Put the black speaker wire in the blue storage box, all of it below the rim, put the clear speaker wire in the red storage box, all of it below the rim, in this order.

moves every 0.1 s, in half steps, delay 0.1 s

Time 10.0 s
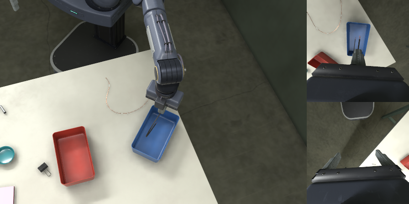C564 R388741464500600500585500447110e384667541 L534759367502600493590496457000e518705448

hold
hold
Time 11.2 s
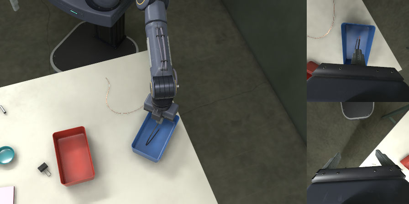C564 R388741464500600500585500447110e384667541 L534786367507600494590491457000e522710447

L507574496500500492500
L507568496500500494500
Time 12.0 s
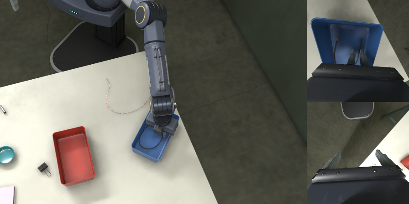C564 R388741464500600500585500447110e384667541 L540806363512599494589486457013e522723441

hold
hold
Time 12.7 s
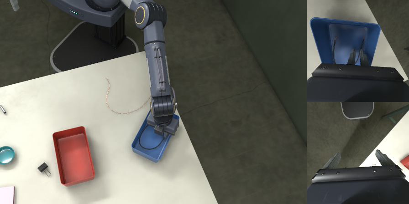C564 R389741464500600500585500448110e384667541 L540803363512599494589486457013e521723441

L468412529501494502504
L445434552501490504500
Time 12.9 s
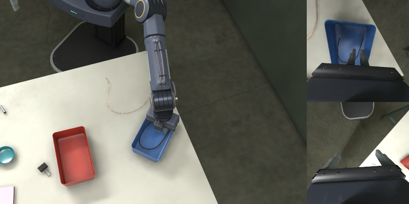C564 R388741464500600500585500448110e384667541 L538794365512599494590487459014e521718443

L426470572503486505503
L415494584502484507500e496426548
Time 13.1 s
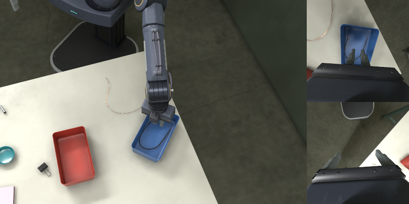C564 R388741464500600500585500447110e384667541 L532789370510599495592489462020e520709447

L410504584502484507500e495438544
L415506584502484507500
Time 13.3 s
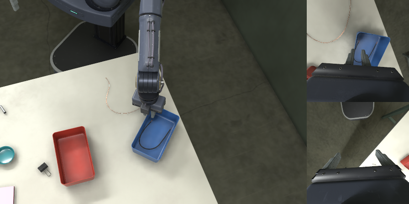C564 R388741464500600500585500447110e384667541 L523789379509600496594491468020e520700452

L410506584502486507500
L410508586502486507500
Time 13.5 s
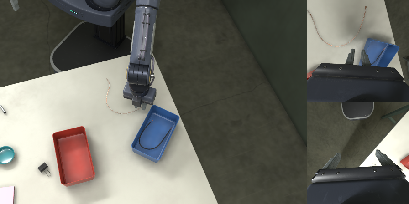C564 R389741464500600500585500448110e384667541 L512790389506600497596493474020e518692458

L413508583502486507503
L412514585502482507500
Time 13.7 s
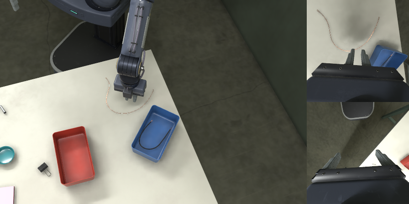C564 R388741464500600500585500447110e384667541 L505791396505600498597495478020e517689460

L416522580502482507500
L421540575503486505500
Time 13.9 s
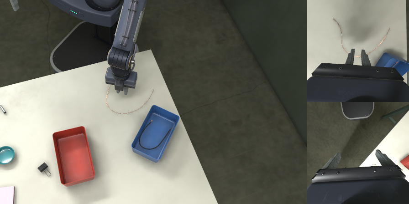C564 R388741464500600500585500448110e384667541 L496792404503600499599497484022e514686463

L432554565501490504500
L453558546e492518475
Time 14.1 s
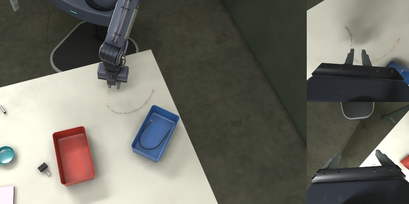C564 R388741464500600500585500447110e384667541 L489797411501600500599499489023e512684463

L473552526501498502500e497522472
L491530510
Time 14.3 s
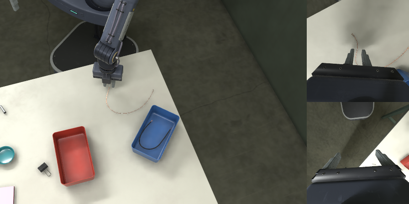C564 R388741464500600500585500448110e384667541 L484803415500600500600500490023e511685461

hold
hold
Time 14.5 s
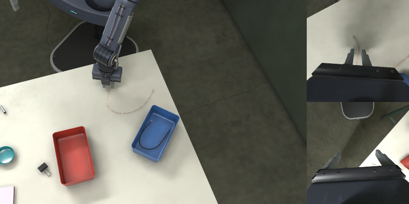C564 R388741464500600500585500448110e384667541 L483806416500600500600500490023e510687459

hold
L500498502
hold
L500502502
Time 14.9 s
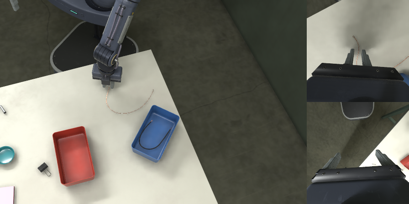C564 R388741464500600500585500447110e384667541 L483806416500600500600500490023e510687459

L501510502498498500500
L501514502
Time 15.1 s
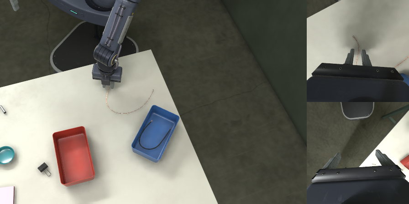C564 R388741464500600500585500447110e384667541 L483806416500600500600500490023e510688459

L501514504
L500510502
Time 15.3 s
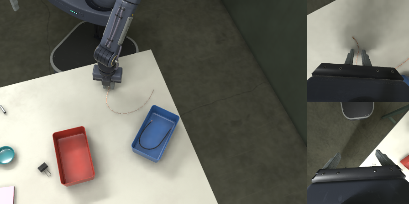C564 R388741464500600500585500447110e384667541 L484808416500600500600500491023e510688458

hold
L500502502
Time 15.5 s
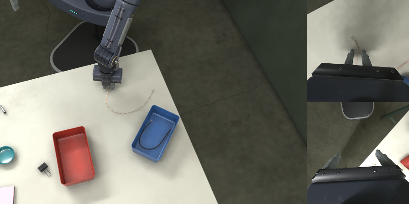C564 R388741464500600500585500448110e384667541 L484809416500600500600500491023e510689457

hold
L500502502500500500477
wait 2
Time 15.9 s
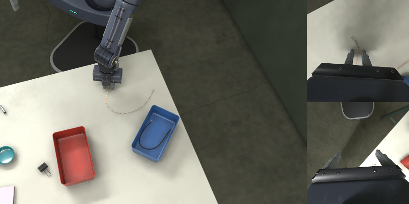C564 R388741464500600500585500447110e384667541 L484809416500600500600500491023e510689457

hold
hold
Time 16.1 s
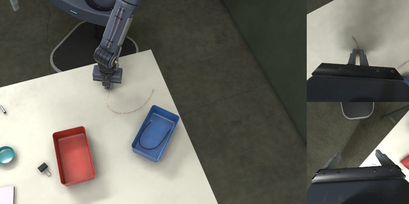C564 R388741464500600500585500447110e384667541 L484809416500600500600500491004e510689457

hold
hold
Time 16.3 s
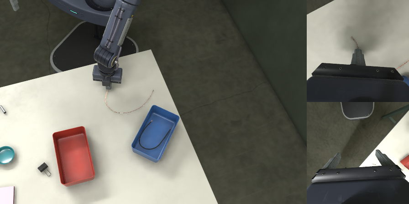C564 R388741464500600500585500447110e384667541 L484809416500600500600500491000e510689457

hold
L500478500498498501500
L500450500498496501500
L499418498496496501500
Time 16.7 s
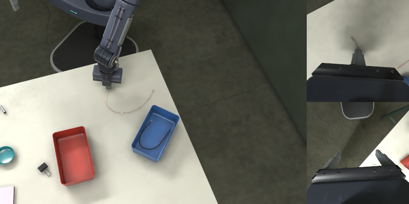C564 R388741464500600500585500447110e384667541 L484808416500600500600500492000e510688458

L497400497495494503500
L497390497493494502500
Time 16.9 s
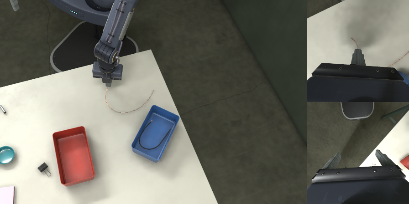C564 R389741464500600500585500448110e384667541 L484800415499600498600501493000e511684463

L497386497493494502500
L497386497493494502500
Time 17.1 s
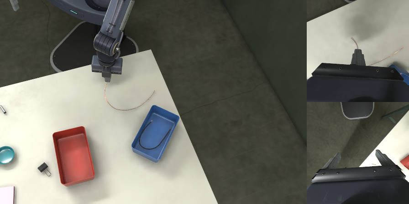C564 R388741464500600500585500448110e384667541 L483786415498600495600502496000e511677474

L495382495493494502500
L496384493493494502500
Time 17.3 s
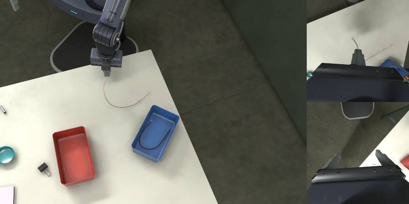C564 R388741464500600500585500448110e384667541 L483777414498600493600502498000e511675477

L493388488495494503500
L486390476493492504500
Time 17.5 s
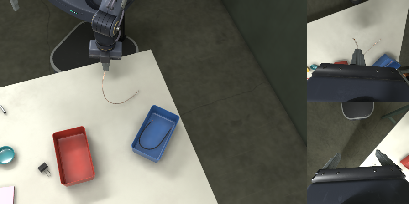C564 R388741464500600500585500447110e384667541 L483762413497599490600503500000e510671486

L478396464493492504500
L470412447491490504500
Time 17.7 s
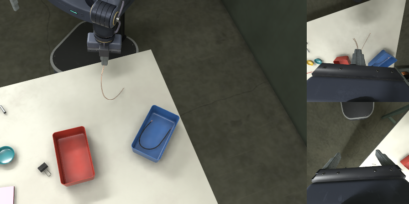C564 R388741464500600500585500447110e384667541 L481754411496599488600505502000e510670487

L462424429488488505500
L452442413486488505500e491524438
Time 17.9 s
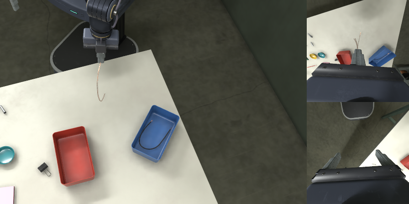C564 R388741464500600500585500447110e384667541 L478742404494599484600507506000e509671484

L449458407486488505500
L447474402486486505500
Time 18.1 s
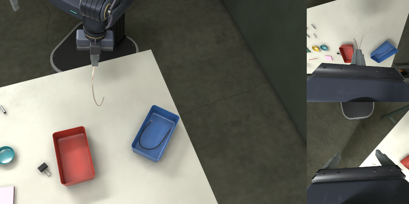C564 R388741464500600500585500448110e384667541 L474738397494598481599508509000e508673480

L445484401486488505500
L445490401486488505500
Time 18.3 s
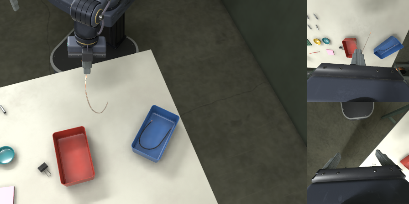C564 R388741464500600500585500448110e384667541 L469735386493597476598511514000e506676472

L445490399486488505500
L446492404486490505500
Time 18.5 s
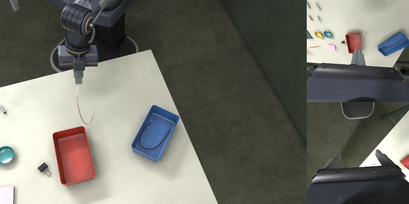C564 R388741464500600500585500448110e384667541 L463734376492596472598513517000e501680463

L450492411486490505500
L458492423489492503500
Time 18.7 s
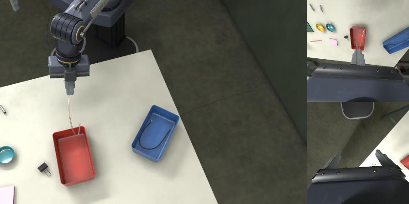C564 R388741464500600500585500448110e384667541 L458733366492594468597515521000e495686456

L469494443491494504500
L483496471
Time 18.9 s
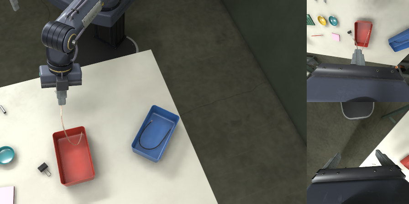C564 R388741464500600500585500448110e384667541 L453732357492593464596518523000e488692449

hold
hold
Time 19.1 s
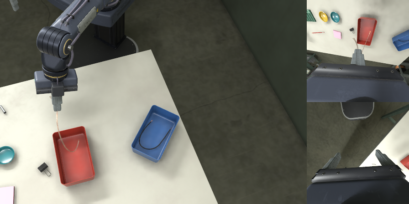C564 R388741464500600500585500447110e384667541 L451732353491592463595519524000e485695447

hold
hold
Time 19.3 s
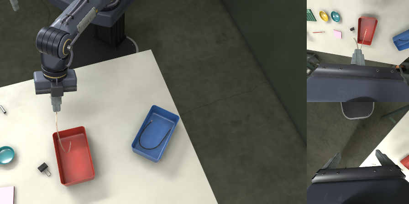C564 R388741464500600500585500448110e384667541 L451732353491592462595519524000e485695447

hold
L501500504
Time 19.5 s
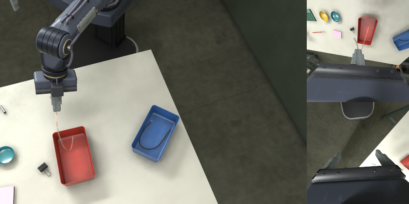C564 R388741464500600500585500447110e384667541 L451732353491592462595519524000e485695447

hold
hold
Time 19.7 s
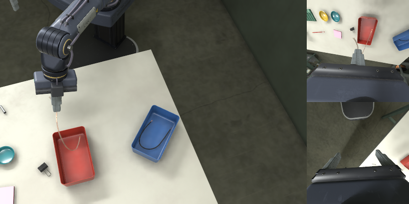C564 R388741464500600500585500447110e384667541 L451732353491592462595519524000e485695447

hold
hold
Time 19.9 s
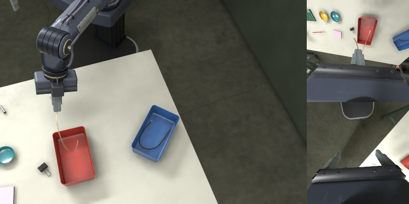C564 R388741464500600500585500447110e384667541 L451732353491592462595519524000e485695447

hold
hold
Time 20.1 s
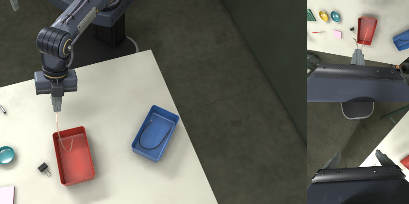C564 R388741464500600500585500447110e384667541 L451732353491592462595519524000e485695447

hold
hold
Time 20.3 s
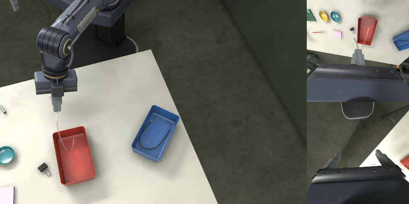C564 R388741464500600500585500448110e384667541 L451732353491592462595519524000e485695447

hold
L487510503
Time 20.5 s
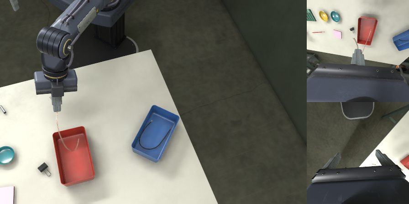C564 R388741464500600500585500448110e384667541 L451732353491592462595519524000e485695447

L475528502502500500500
L477558502504500501500
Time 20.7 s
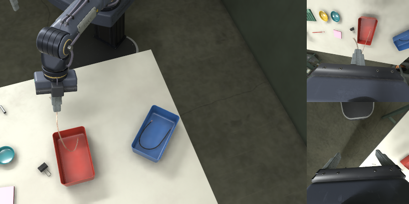C564 R388741464500600500585500448110e384667541 L450733353491592462595519524000e485695447

L491582502503500503500e519516488
L502594500503500503500e526518486
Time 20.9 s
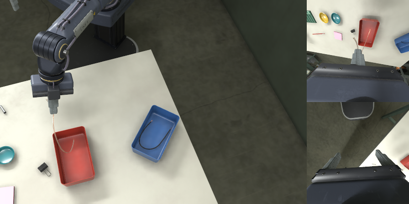C564 R388741464500600500585500447110e384667541 L447739353491593463595519524000e484696446

L504592499503500503500
L503592497504500501500
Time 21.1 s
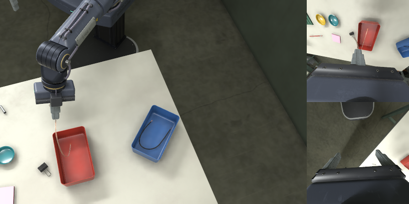C564 R388741464500600500585500448110e384668541 L448749353490593464595520524000e487698445

L506588493504500501500
L509586490505502503500
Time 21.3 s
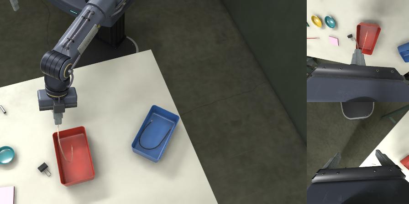C564 R388741464500600500585500448110e384667541 L448758352489593466595520525000e488700443

L509586488505502503500
L509584488
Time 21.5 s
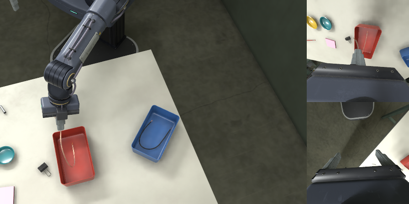C564 R388741464500600500585500447110e384667541 L449768351488594468595520525000e489704441

L509586488504500501500
L507580489504500501500
